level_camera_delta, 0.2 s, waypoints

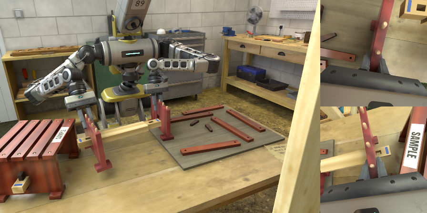R -280 415 828, 34 79 -51, -87 6 -49, 18. L -15 455 1078, 11 95 -31, -93 0 -36, 18. Base. Camera 580, -1 38 92, 100 2 0

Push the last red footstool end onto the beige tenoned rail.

R500498500500500499483 L501489499500499500482 B500500500
